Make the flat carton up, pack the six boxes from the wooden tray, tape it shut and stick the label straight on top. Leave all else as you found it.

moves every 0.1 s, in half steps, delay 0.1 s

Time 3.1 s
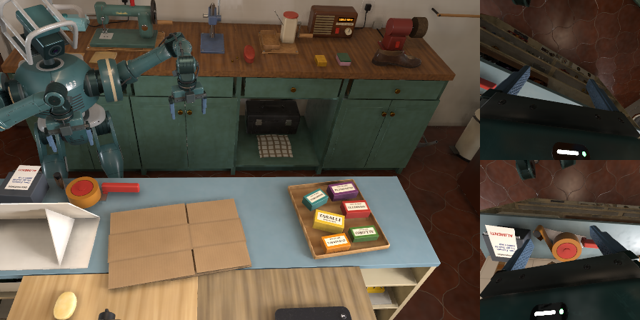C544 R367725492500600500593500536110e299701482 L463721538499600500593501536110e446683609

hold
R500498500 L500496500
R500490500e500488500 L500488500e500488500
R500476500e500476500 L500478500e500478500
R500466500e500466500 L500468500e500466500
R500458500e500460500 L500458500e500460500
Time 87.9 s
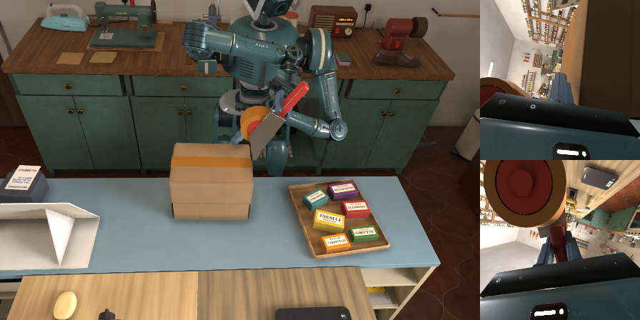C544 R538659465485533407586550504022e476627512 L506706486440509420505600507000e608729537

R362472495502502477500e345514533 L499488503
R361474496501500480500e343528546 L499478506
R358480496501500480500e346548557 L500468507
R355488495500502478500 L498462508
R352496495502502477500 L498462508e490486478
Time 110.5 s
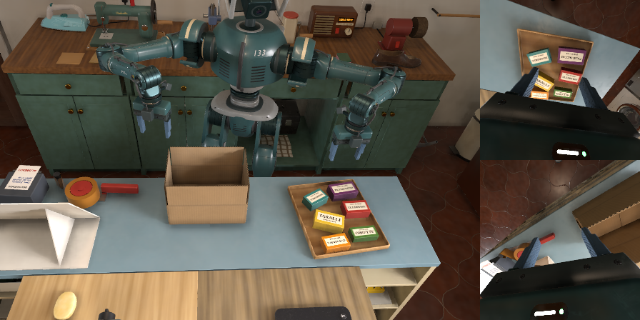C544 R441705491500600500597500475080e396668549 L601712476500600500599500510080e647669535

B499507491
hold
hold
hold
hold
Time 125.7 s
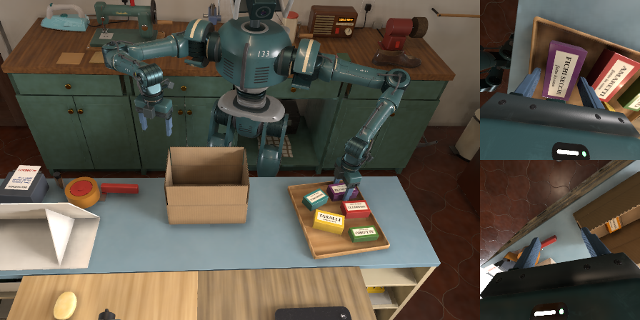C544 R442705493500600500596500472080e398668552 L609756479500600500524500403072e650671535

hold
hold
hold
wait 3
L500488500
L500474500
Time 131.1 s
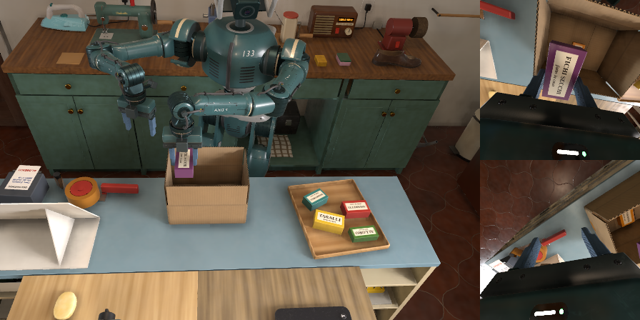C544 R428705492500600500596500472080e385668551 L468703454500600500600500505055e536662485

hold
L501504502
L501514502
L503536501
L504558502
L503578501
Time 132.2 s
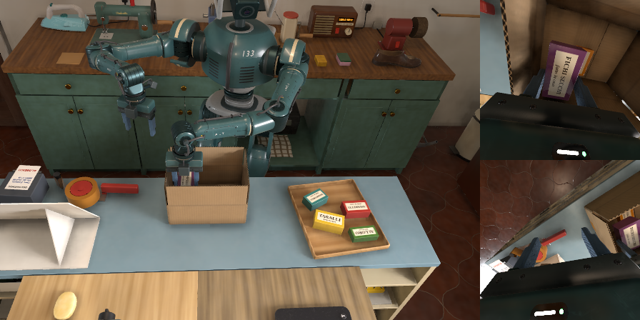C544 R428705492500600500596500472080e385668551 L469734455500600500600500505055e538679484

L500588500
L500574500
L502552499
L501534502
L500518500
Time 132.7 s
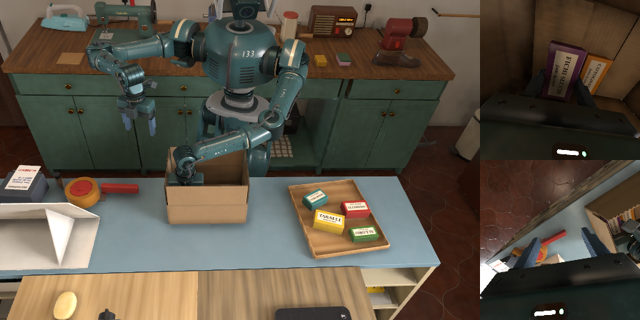C544 R428705492500600500596500472080e385669551 L469754455500600500600500505055e536688486

L498510501500500500514
L500502500499500498505
hold
L502500499500500500500
L500500500
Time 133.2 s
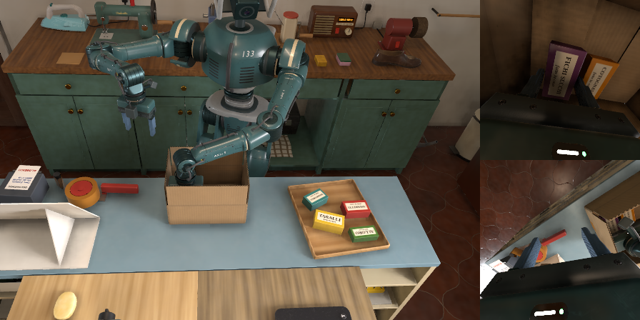C544 R428705492500600500596500472080e385669551 L469756455500600500600500505060e536688487

hold
hold
hold
L500492500
L500478500
L500452500
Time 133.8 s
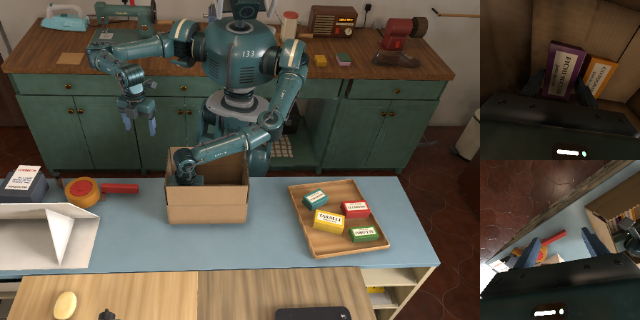C544 R428705492500600500596500472080e385669551 L469755455500600500600500505060e536688487

L500428500
L500404500e507448488
L500388500e505436489
L498380501
L501382502
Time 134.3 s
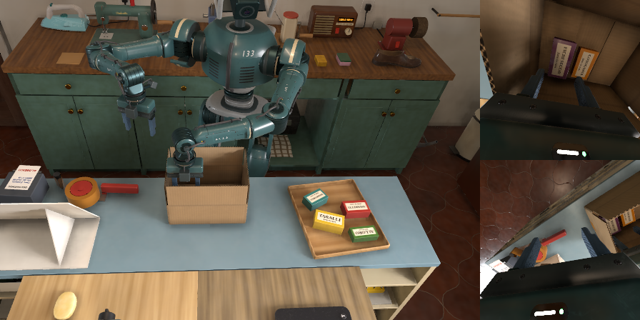C544 R428705492500600500596500472080e385668551 L469732455500600499600500505060e538678484

L513390501
L533406500500496500513
L567438496500492500500
L601470493502488499500e599486480
L623490490502486499500
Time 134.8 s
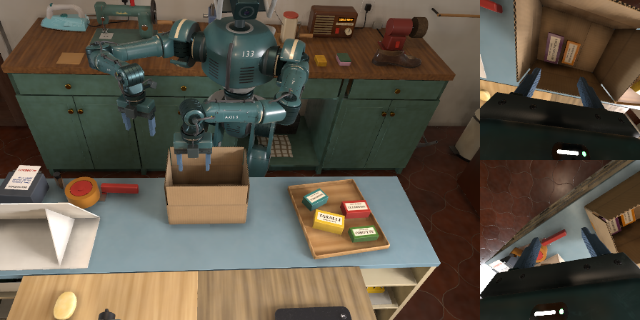C544 R428705492500600500596500472080e385669551 L479709454500600499600500509073e545666482

L633498491500484500500
L636502491500484500500
L636502491502484499500
L636502491502484499500
L636504491502482499500e613504533
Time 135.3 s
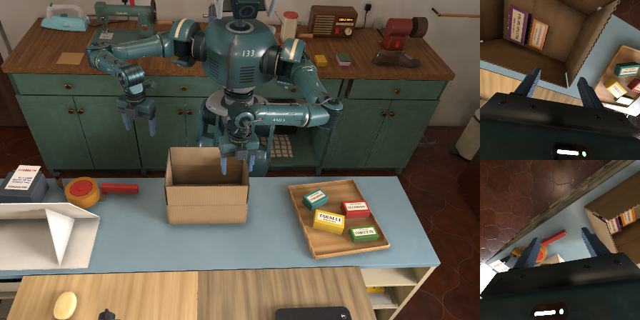C544 R428705492500600500596500472080e385668551 L517708452500600499597500524073e584668483

L632506489502476499500e606500540
L627510488502468499500
L621518487500456500500
L616524483500448500500
L612526481500444500500
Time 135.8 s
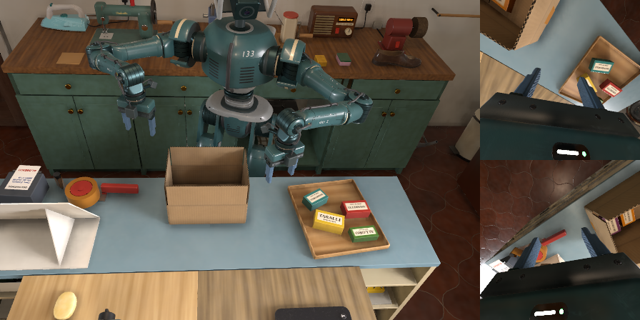C544 R428705492500600500596500472080e385669551 L549711449500600500584500554073e608670495

L612528481500442500500
L610526482500440500500
L610528482502442499500e544500541
L603536482500448500500
L595546485499456498500
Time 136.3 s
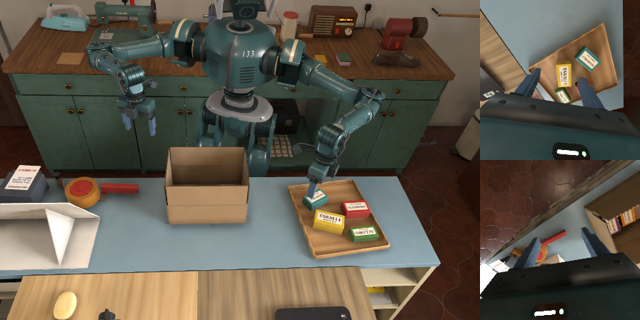C544 R428705492500600500596500472080e385668551 L578719444500600500546500589073e620672506

L582556486499466498500
L567560489500476500500
L548552492500486500500
L530534495499492498500
L515516497499496498500
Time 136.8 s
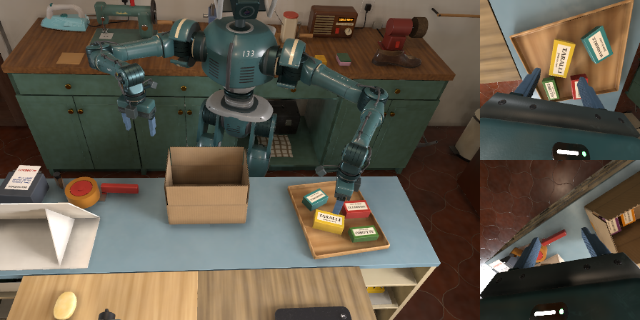C544 R428705492500600500596500472080e385669551 L594732442500600500527500596073e624675511

L504506499500498500500
hold
hold
hold
L500510500
L500524500
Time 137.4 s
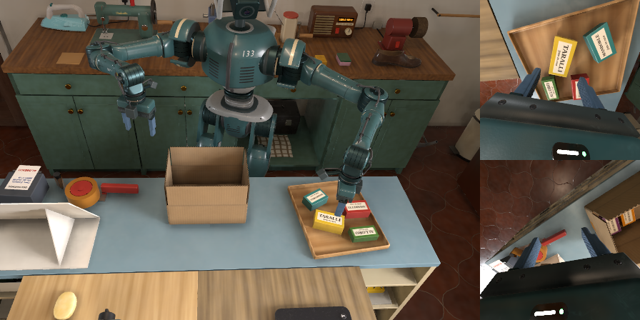C544 R428705492500600500596500472080e385669551 L594733442500600500526500597073e624675511

L498544501500498500500
L498558501
L498566501
L500564500
L500556500
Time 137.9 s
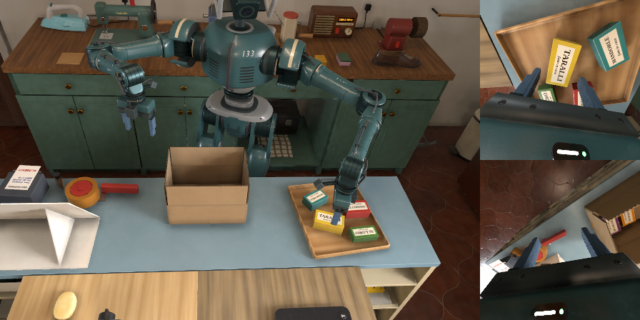C544 R428705492500600500596500472080e385669551 L594748442500600500525500597073e623679510

L500546500
L500532500
L500520500
L500510500
hold
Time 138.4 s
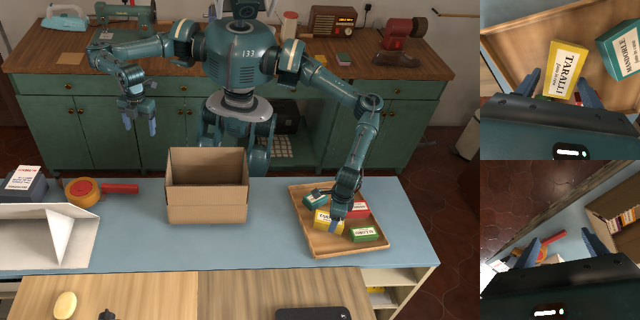C544 R428705492500600500596500472080e385669551 L594756442500600500525500597073e622681509

hold
L500498500500500500468
hold
hold
hold
hold
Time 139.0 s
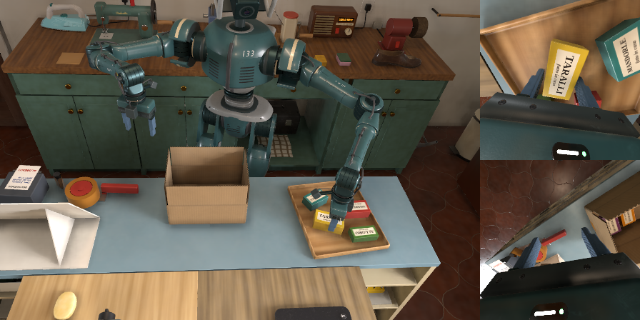C544 R428705492500600500596500472080e385669551 L594756442500600500525500597054e622681509

hold
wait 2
L500490500
L500476500e504486502
L496452501e506478506
L489434502500502500500
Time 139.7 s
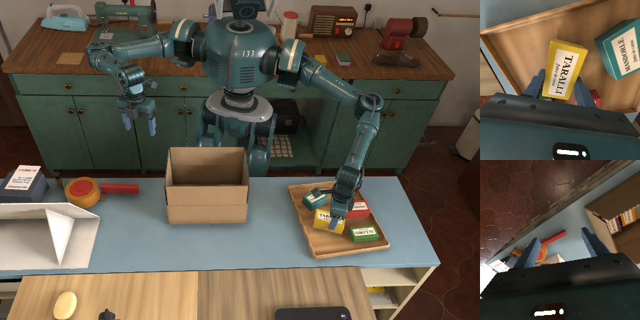C544 R428705492500600500596500472080e385669551 L594754442500600500525500597053e623680509

L470424505500510500500
L451422509500516500500
L428420511500522500500
L415420513500528500500
L411426514502534499500
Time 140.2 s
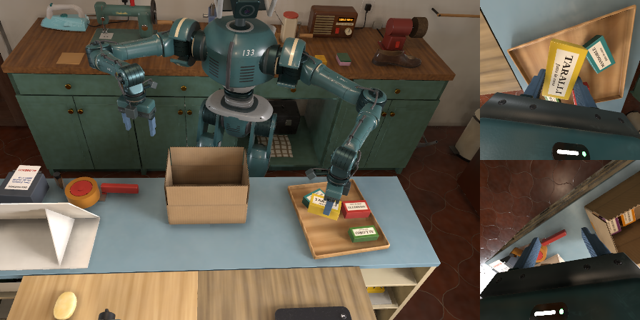C544 R428705492500600500596500472080e385668551 L584734444500600499535501594053e623676509

L411432514502540499500
L411440514501548502500e467482464
L410446516501552502500e460480462
L412450515500554500500e457484461
L409452515500556500500e450484461
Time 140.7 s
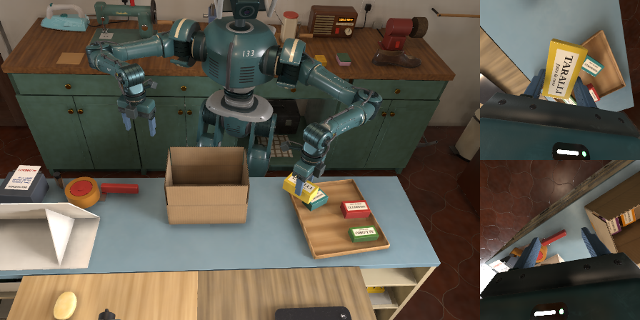C544 R428705492500600500596500472080e385668551 L559716448500600500571500570053e612671498

L411452514500558500500e445484460
L409454515500556500500e441482462
L406462514500548500500e434482462
L400472516500542500500e428482464
L394482517500532500500
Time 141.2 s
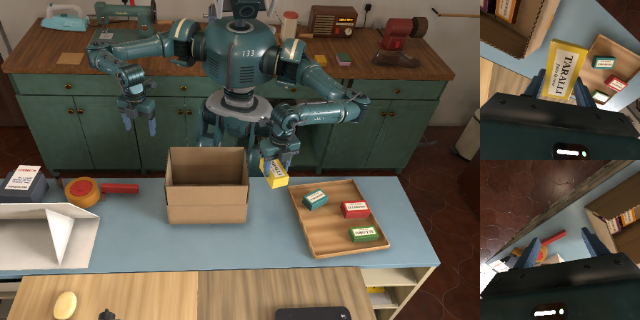C544 R428705492500600500596500472080e385668551 L537705451500600499595500532053e600667489

L388492519500524500500
L390498518501520502500
L396500516501518502500
L421500511500512500500
L451500509498508501500
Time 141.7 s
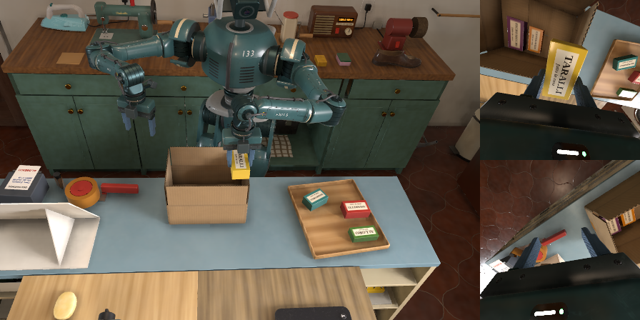C544 R428705492500600500596500472080e385668551 L509703455500600500600500509053e577665482

L476500504
hold
hold
hold
hold
L501504502
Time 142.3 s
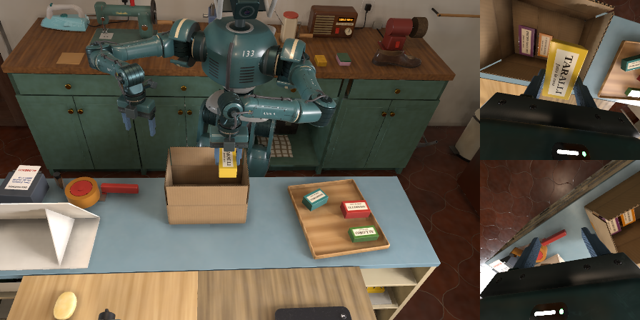C544 R428705492500600500596500472080e385668551 L502703456500600500600500506053e571665481

L502514503
L505536504500498500500e513510501
L505558504500496500500
L502578503
L501594502
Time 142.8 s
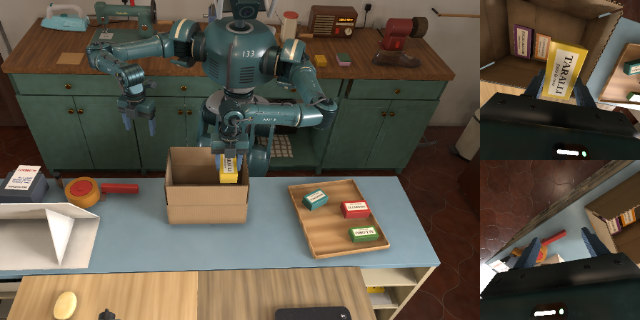C544 R428705492500600500596500472080e385669551 L503712457500600500600500507053e573668481

L502602499
L502604499
L500604500
L500600500e496542505
L500590500e493534504
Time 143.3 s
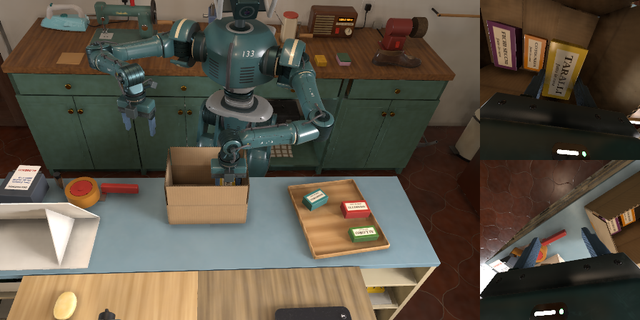C544 R428705492500600500596500472080e385669551 L503739457500600500600500507053e574681482

L500574500500500500500
L500554500
L500534500
L500518500
L500510500500500500515
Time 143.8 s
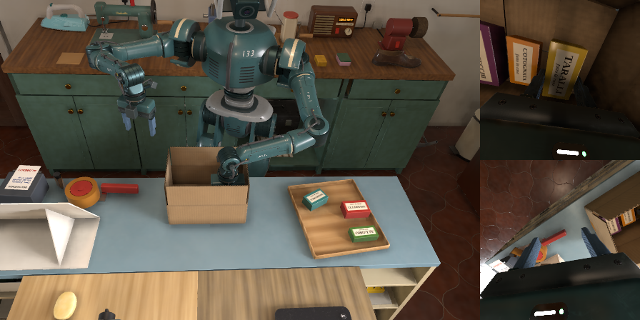C544 R428705492500600500596500472080e385668551 L503755457500600500600500508053e573689483

L499504498500500500507
hold
hold
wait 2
L500490500
L500476500
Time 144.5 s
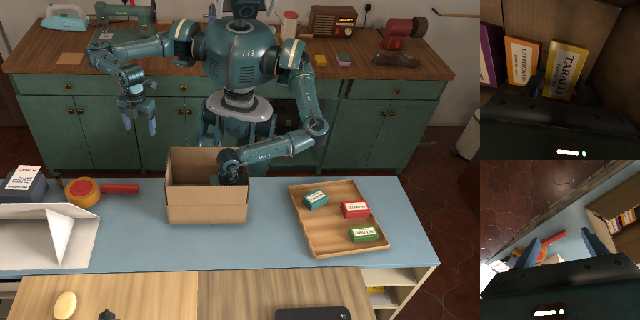C544 R428705492500600500596500472080e385668551 L503755457500600500600500508060e573689483

L500452500
L501430502
L501406502e507454493
L500390500e504442492
L500382500
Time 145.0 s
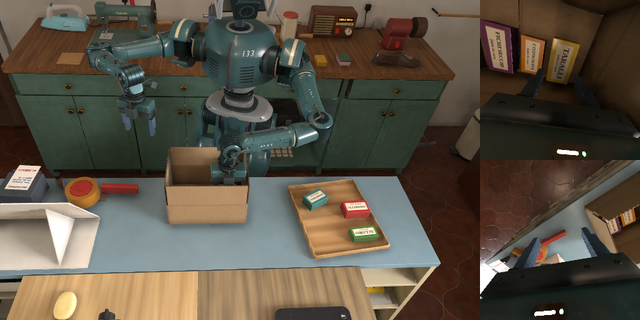C544 R428705492500600500596500472080e385668551 L503738457500600500600500508060e574682482

L501384502
L512394499500504500500
L530408495500508500505
L565438486500514500500
L598468478502522499500
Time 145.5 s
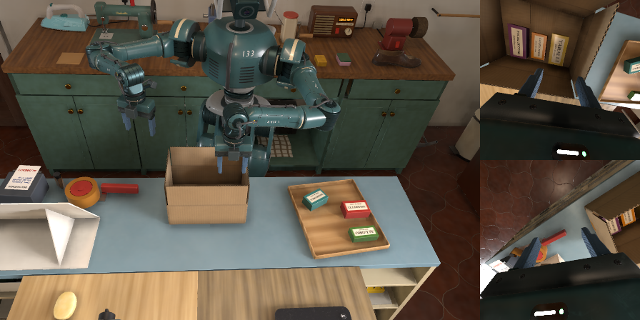C544 R428705492500600500596500472080e385669551 L507711457500600499600500504065e576669481

L619490474502528499497e590496527
L627500471502532499500e595500535
L629508470500538500500e591506540
L628514473499544498500e585510545
L625520472499552498500e572508543
